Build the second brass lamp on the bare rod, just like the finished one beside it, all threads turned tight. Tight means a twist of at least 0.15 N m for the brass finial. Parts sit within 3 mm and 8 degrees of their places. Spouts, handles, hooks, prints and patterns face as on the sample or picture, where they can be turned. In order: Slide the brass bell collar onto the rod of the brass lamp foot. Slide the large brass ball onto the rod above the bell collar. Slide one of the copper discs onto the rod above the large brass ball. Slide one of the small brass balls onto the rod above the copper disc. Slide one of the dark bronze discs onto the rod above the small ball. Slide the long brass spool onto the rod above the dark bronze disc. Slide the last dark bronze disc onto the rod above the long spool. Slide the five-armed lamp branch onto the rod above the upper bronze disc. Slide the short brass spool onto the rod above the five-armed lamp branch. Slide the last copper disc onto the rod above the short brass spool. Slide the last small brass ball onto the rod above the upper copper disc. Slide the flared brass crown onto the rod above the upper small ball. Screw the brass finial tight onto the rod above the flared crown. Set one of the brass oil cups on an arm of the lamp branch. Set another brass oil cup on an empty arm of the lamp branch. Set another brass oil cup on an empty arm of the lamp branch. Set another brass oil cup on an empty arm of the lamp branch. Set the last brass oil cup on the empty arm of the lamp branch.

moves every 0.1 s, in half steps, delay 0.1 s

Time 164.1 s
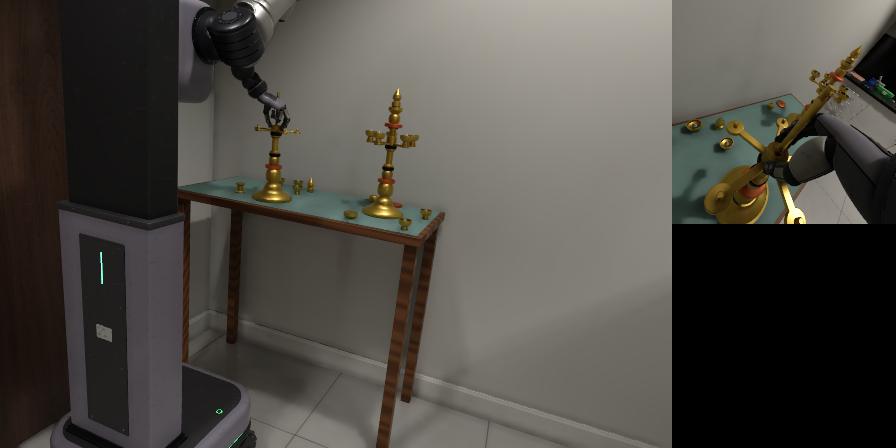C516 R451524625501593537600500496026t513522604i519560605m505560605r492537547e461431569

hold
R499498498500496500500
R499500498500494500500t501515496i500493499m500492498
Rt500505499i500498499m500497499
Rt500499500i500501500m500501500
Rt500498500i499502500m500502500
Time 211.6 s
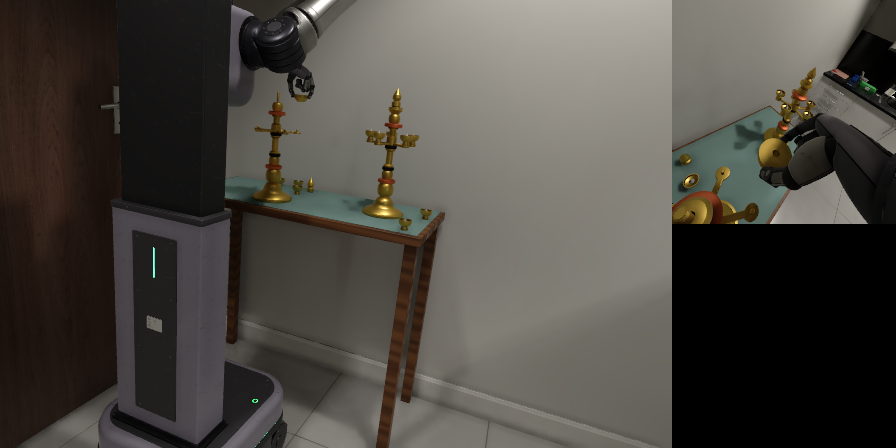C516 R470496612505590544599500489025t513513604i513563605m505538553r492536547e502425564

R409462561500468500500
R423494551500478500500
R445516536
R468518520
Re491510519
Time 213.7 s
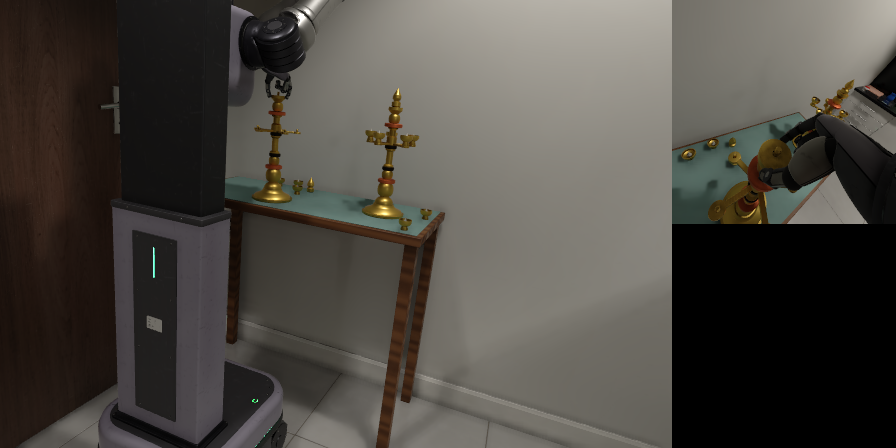C516 R452500624495589545599500511029t513511605i512566605m505538553r492536547e491427576

Rm500500505
Rt500499500m500500505r500499504
R497496500m500500505r500499505
R498480494m500499504
R499460491m500499503r500500504
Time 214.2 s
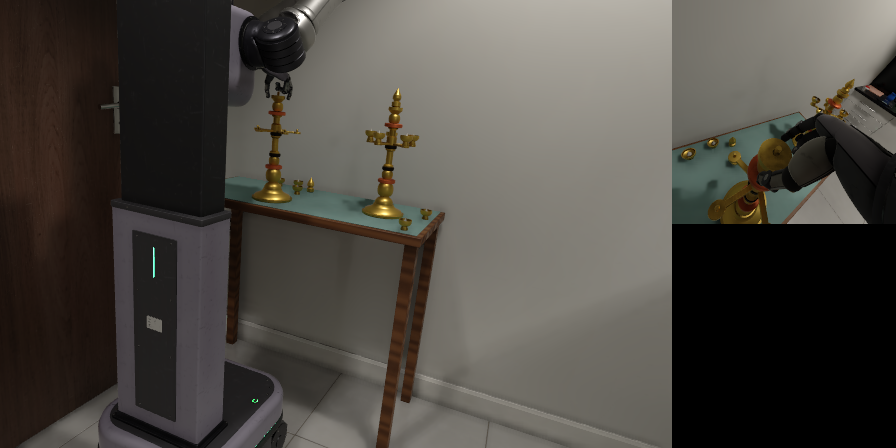C516 R452501624495589545599500511034t513507605i512571605m505537559r492534552e490427576

R500450486
R500450486m500500501
R499464488
hold
R499492498
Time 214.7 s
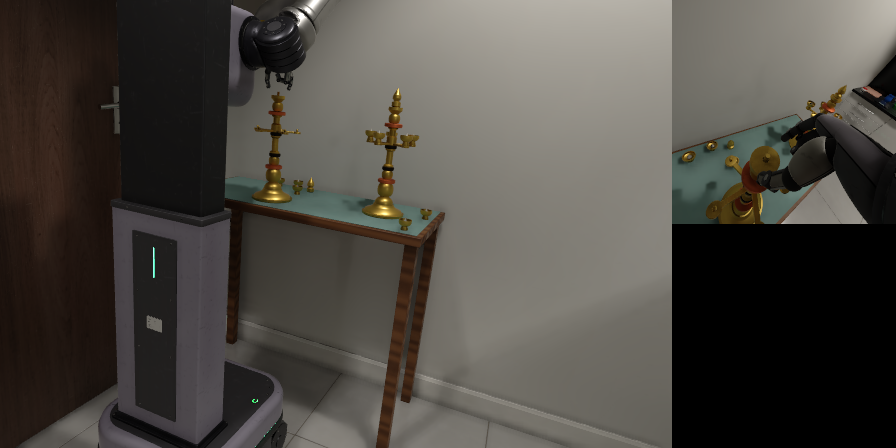C516 R452493622495589545599500511034t513507605i512571605m505536562r492534556e492424572

hold
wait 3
Ri501501500m500500501
Rt500496501i502506501m499501510
Rt500489500i504511500m499511528
Rt500485499i505513500m499537540
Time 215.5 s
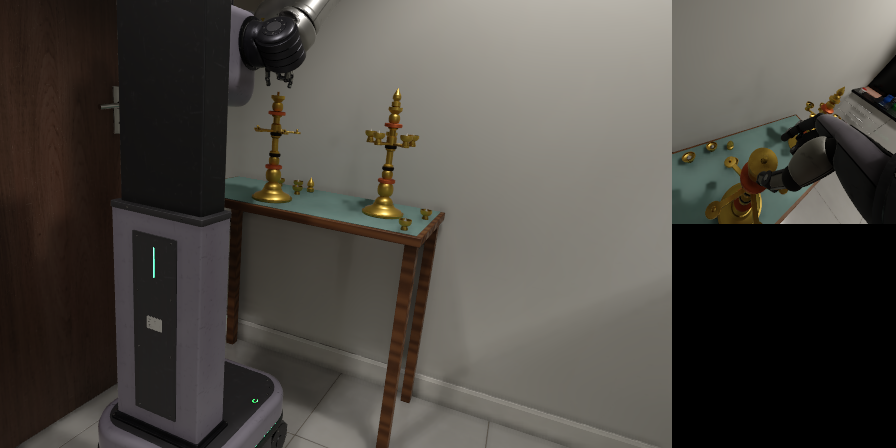C516 R452492622495589545599500511036t512507605i513573606m505536565r492534556e492424571

Rt500486498i506512498m501549531
Rm501541514
Rm501523502
hold
hold
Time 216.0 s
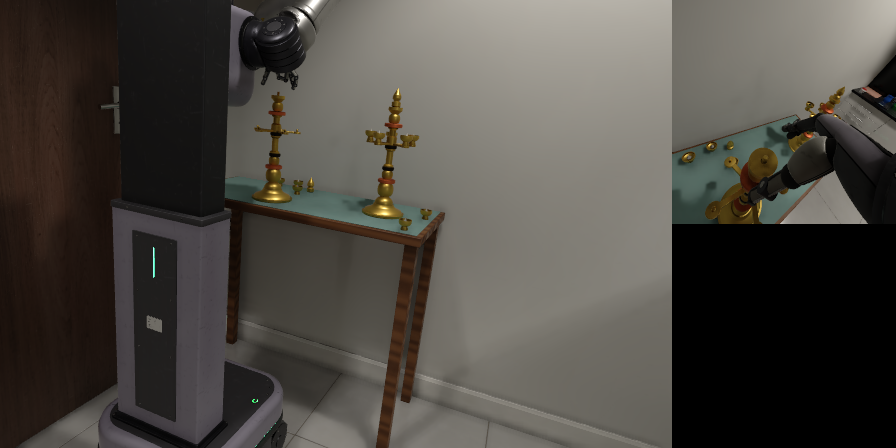C516 R452492622495589545599500511081t512490603i520586605m505586605r492534556e492424571

R516486516497492500500t500508502i500494500m500490500
R534474535494484499500t500512502i500490500m500488500
R561472560490472497500t500515501m500489500
R579480579489462498500t500511500i500491500m500489500
R590498586488456496500t500508500i500491500m500489500
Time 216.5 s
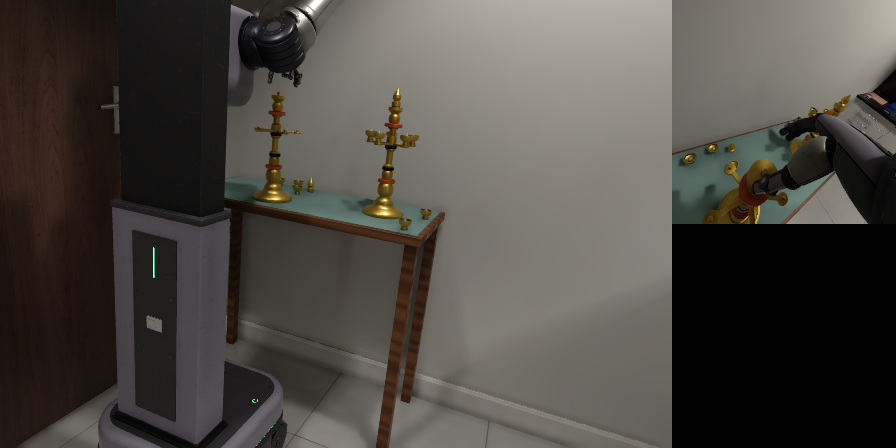C516 R456489626492590542598500518065t513500605i520576606m505578606r492534556e497425568

R590518583488452494500t500503500i500497500m500495500
R582542575487452492500t500503500i500498500m500496500
R575566565487452492500i500498500
R563588556489452491500t500502500
R553608548489452491500t500503500
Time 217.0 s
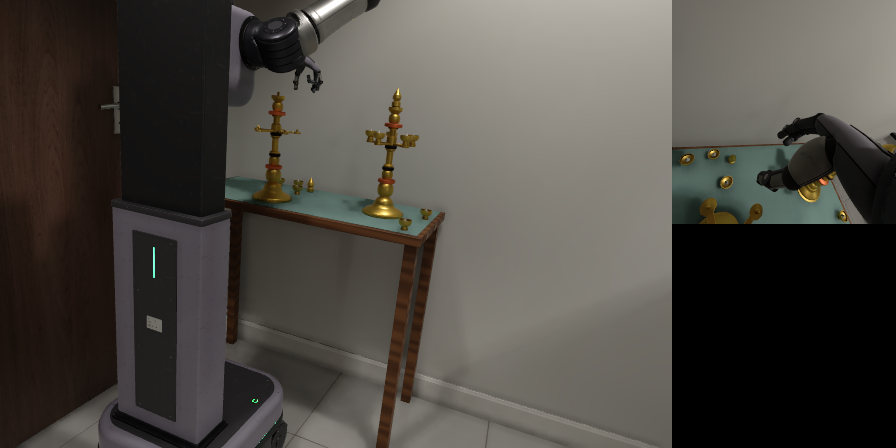C516 R473493642484594530588500548048t513508605i520570606m505568606r492534556e510434565

R543622543489452491500t500502499m500498499e529568521
R534632542489452488500t500507499i500497499m500495499r500500498e521570530
R527636542489452488500t500501500i500498500m500499500r500499500e510574539
R519636545491452487500i501500500m500501500
R513634550491452487500i500501500r500500501
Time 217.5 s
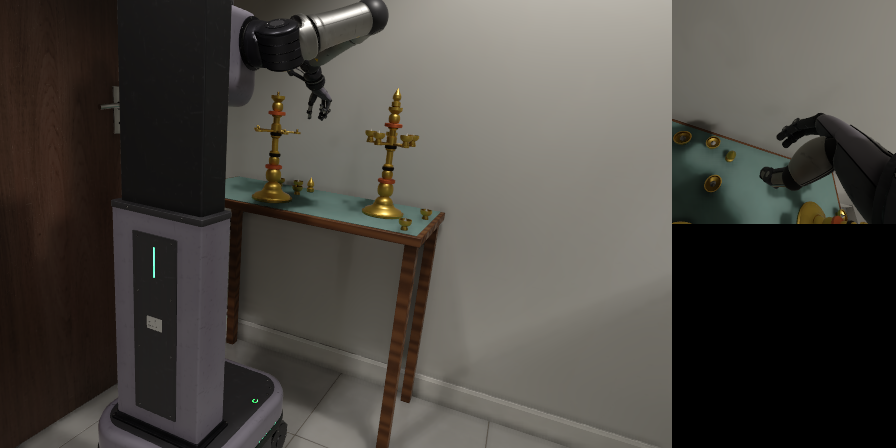C516 R483517651483597516567500574039t513513604i520566605m505565605r492534555e516447569

R506630554492452486500
R500626556492452486500
R494622558494452485500
R489618557494452485500
R485612555496454483500
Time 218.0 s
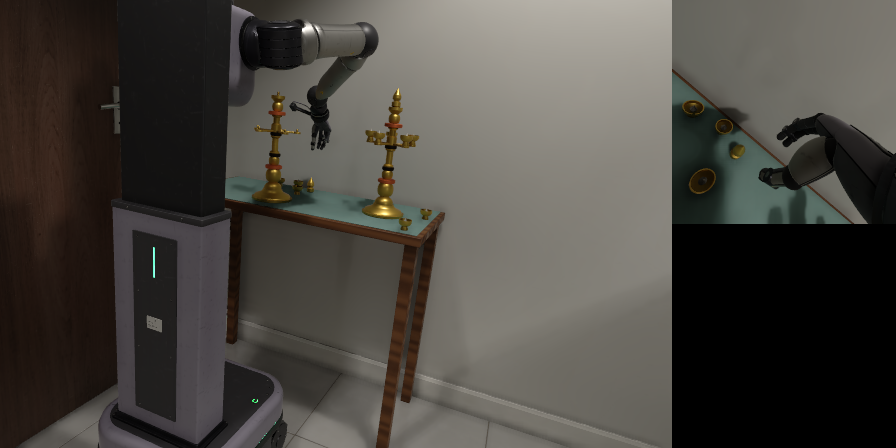C516 R485544661489599505539500592043t512511605i520567605m505567605r492534556e511460581

R483604549499456484500
R483594541500462486500e445578541
R486578532499470488500
R488562521500480493500
R494540512501488494500
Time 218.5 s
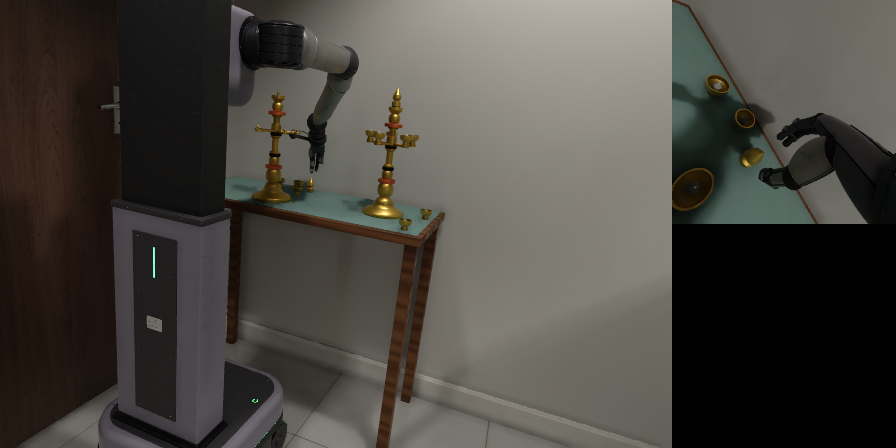C516 R483565671498600500511500599043t512511605i520567605m505567605r492534556e500475591

R496520505
hold
hold
hold
R497518500t500501500
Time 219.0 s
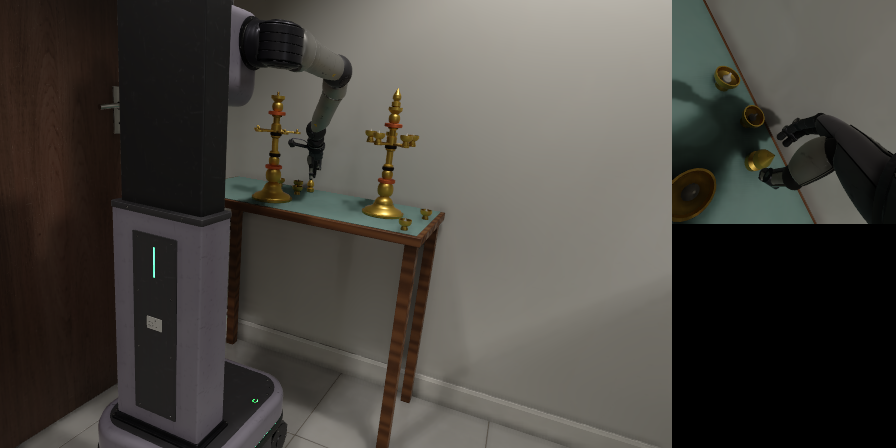C516 R482570672501600500506500600043t512511605i520567605m505567605r492534556e496480592

R496536498t500506500i500498500m500498500r500500499
R496554498t500502500r499500500
R496558498t500505499i500497500m500498500r500500499
R497552500t500503500i500497500m500497500r500500501
R499538498t500504500i500495500m500495500
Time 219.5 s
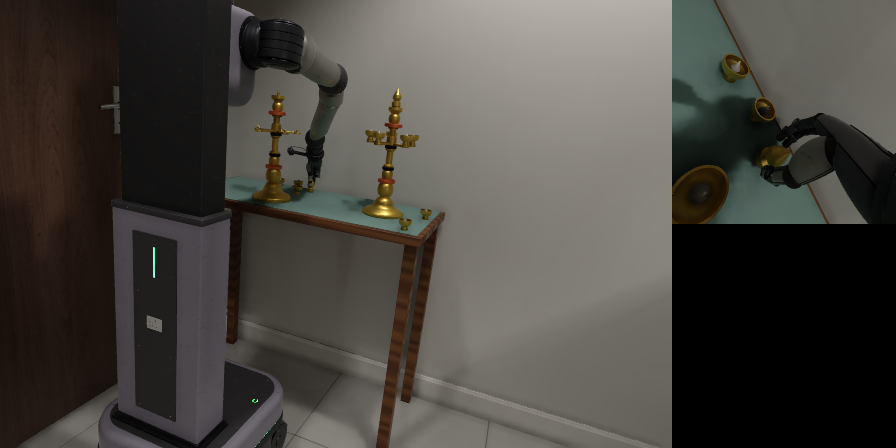C516 R482578672500600500506500600036t513516604i520564605m505565605r492534555e494485593

R497522500t500504500i500495500
Rt500499500i500495500m500495500
Rt500499500i500495500m500495500
Ri500495500m500495500r500500499
Ri500495500m500495500
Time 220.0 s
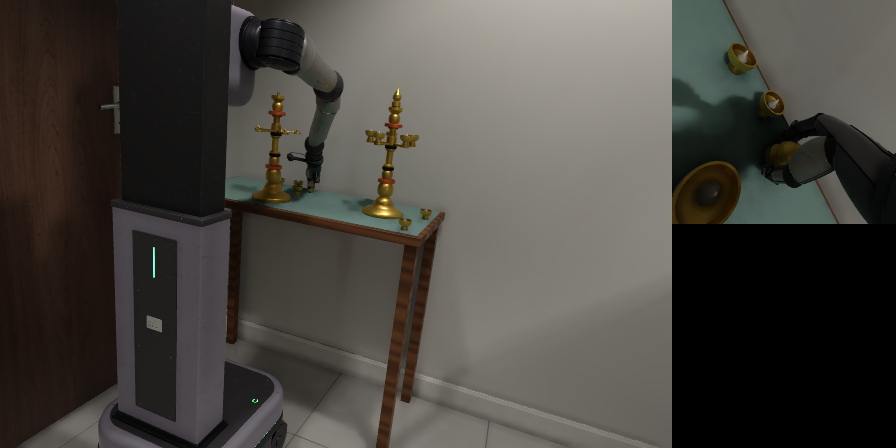C516 R482582672500600500506500600028t513517605i520557605m505557605r492534556e491490593

R499498498i500495500m500495500
Ri500495500m501500500
Rm500501500
Rt501508499i500498499m500498499
Rt501514497i499497498m499494498r500500498
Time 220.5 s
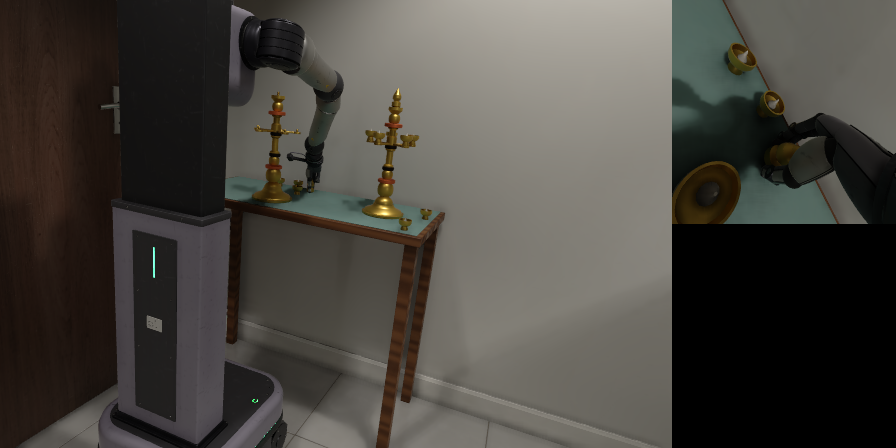C516 R482582672500600500506500600025t512516605i520552606m505555605r492534555e491490593

Rt501511498m500496499
Rt500508499r500500497
R500498500t500508499i500495499m500496499
Rt500510498m500495498r500500498
Rr500500498
R499498498r500500498
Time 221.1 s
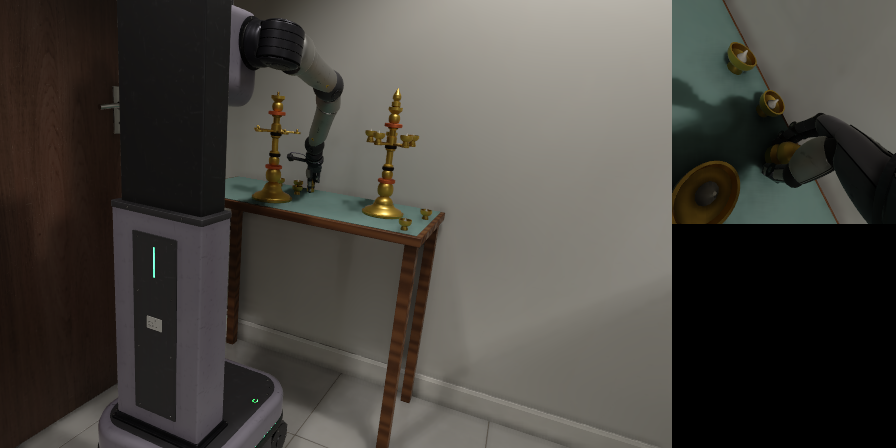C516 R482582672501600500506500600022t512518605i520552605m505554605r492534551e491490593

Rt501510498r500500498
hold
R500484497r500501498
R504460495
R507426493500502500500
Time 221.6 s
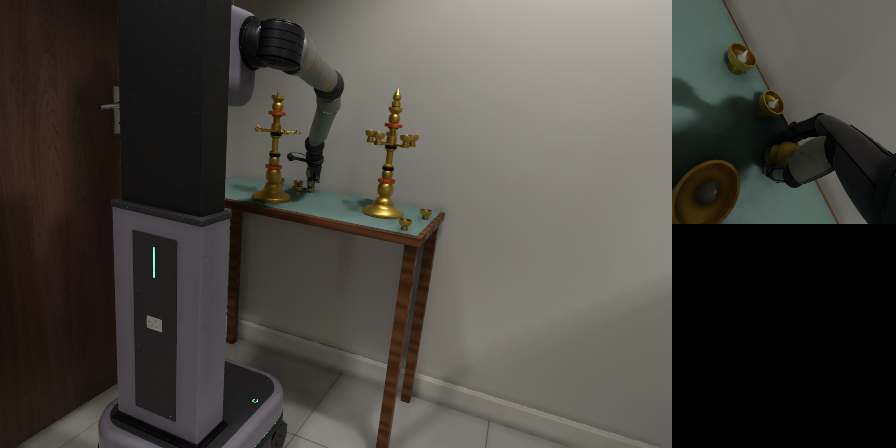C516 R482582672501600500506500600022t512518604i520552605m506554605r492535549e492490593

R510396486500506500500t501512497i499495498r500501499e553412485
R510372479500508500500t501511498e562398476
R506362474500508500500t502512497i498494498m499494498
R497360468500508500500t502513497m499493497r500501499
R485362461500508500500t502514497i499493498
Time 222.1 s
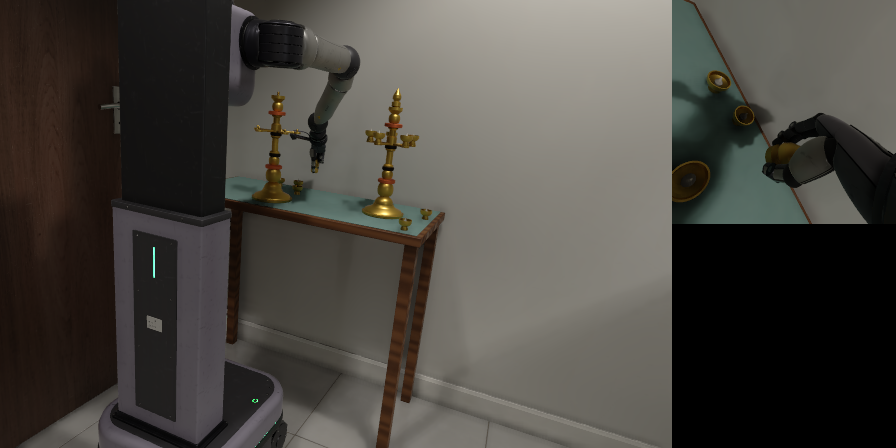C516 R484560669501600500510500599022t513519604i520552605m505554605r492536547e501473590

R472364456t501514497i499493498
R462366453498504501500
R457368452
R455370453498502501500e510416454
R456370455
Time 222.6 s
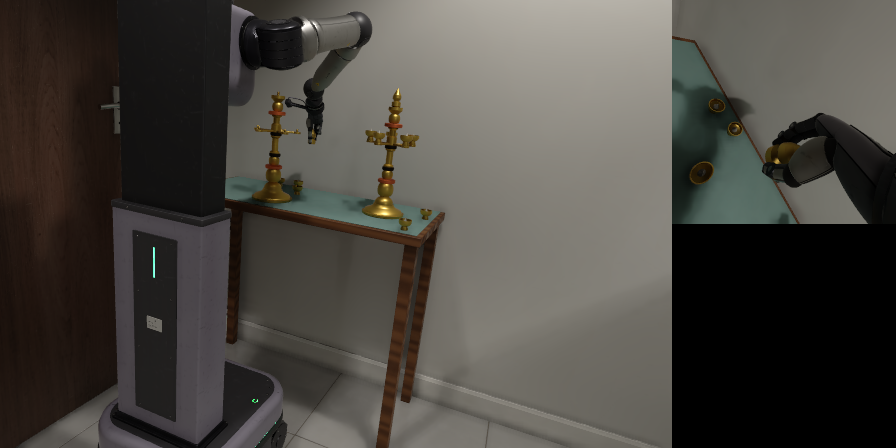C516 R479534661500600500514500599022t513519604i520552605m505553605r492537547e507452582

R457368457
R456368455
R454370452
R451376444
R447382435
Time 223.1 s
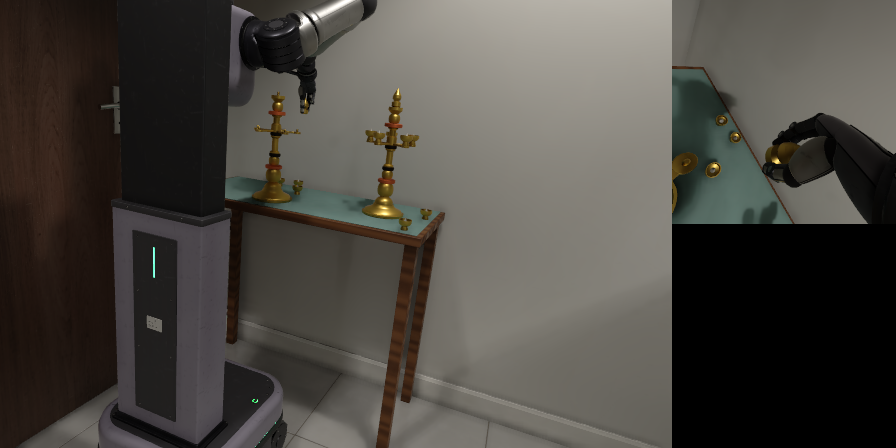C516 R470508652500600500514500599022t513519604i520552605m505553605r492537547e507437572

R442396424
R435414411
R432440403
R434468402
R445492414
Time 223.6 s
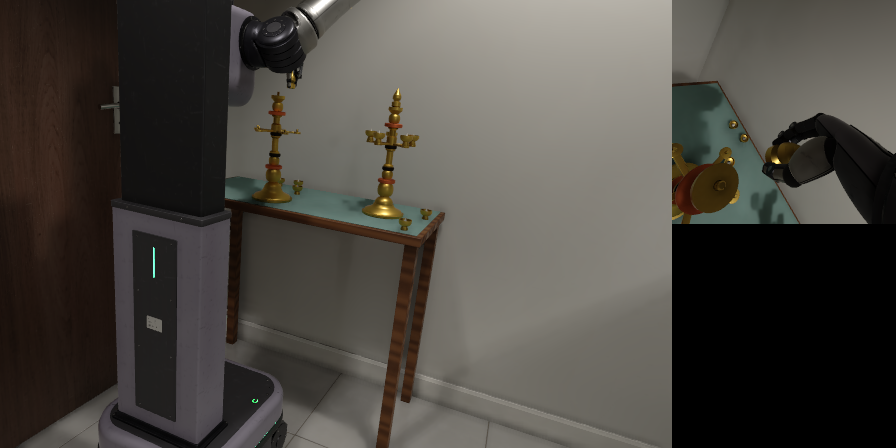C516 R459490636500600500514500599021t513519604i520552605m505553605r492537547e506426560

R457510435
R473516458
R485512479t500514497
R491506491500502500500
hold
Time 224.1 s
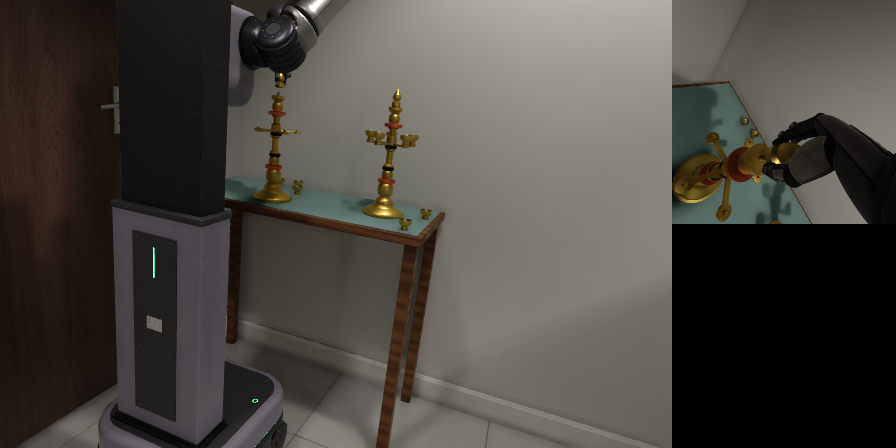C516 R452492625500600500514500599021t512519604i520552605m505554605r492537547e504422556

hold
hold
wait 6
R498500501
R497504502
R496506505
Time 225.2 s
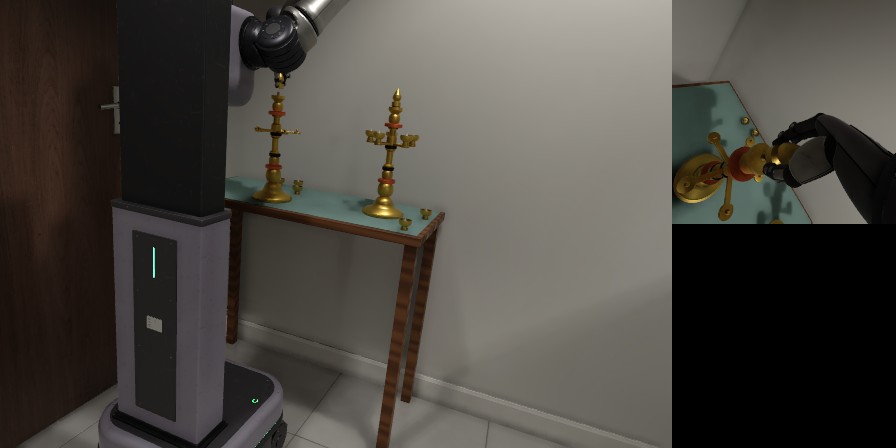C516 R452492625500600500515500599021t512519604i520552605m505554605r492537547e504422556

R496508505
R498510504
R497510502
R497512500
R497512500
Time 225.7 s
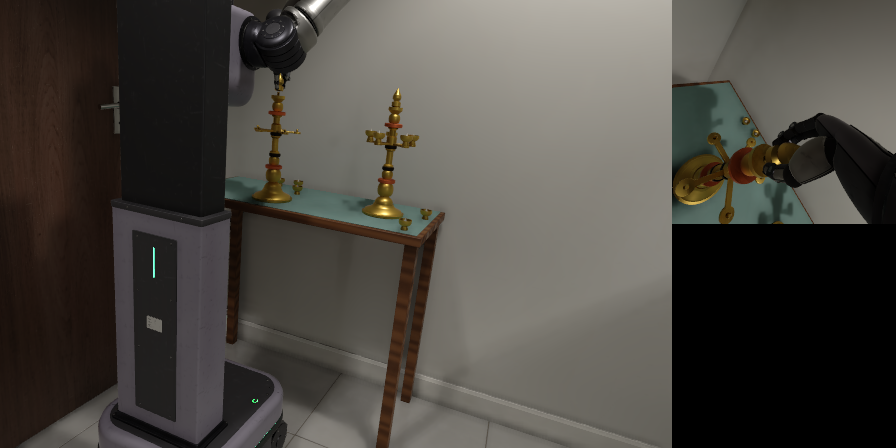C516 R452494626500600500515500599021t512519604i520552605m505554605r492537547e503422558

R497512500
R497510500
R497508500
hold
hold
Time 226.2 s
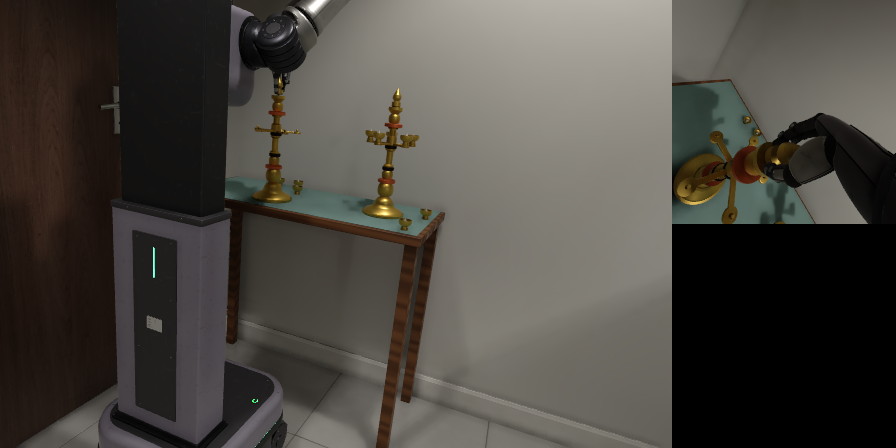C516 R451497626500600500515500599021t512519604i520552605m505553605r492537547e503423559

hold
R500498500500506500500
R500498500500514500500t501515496i499493498m500493497
R500498500500534500500
R500498500500556500500
R500498500500586500500
